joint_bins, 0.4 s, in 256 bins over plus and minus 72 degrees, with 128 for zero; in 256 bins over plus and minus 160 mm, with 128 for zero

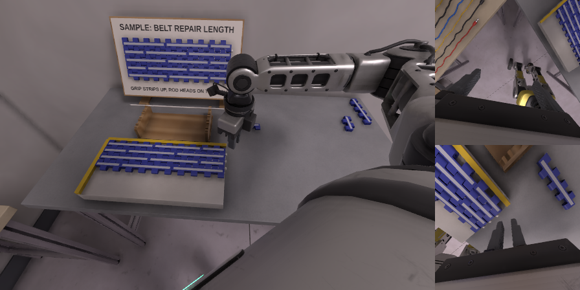R joints 66 65 -78 120 77 -87 28, 365 -258 86, 0 0 -100, 45 -89 0, 17. L joints -4 112 42 123 -50 105 -132, 270 300 371, 0 0 -100, 0 -100 0, 110. Torso joints 466. Base. Head -32 51. Camera 105 -40 483, 54 -33 -78, -53 -85 0

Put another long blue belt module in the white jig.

128 128 131 114 130 128 141 58 128 128 128 128 128 128 128 255 128 128 128 128 128 128
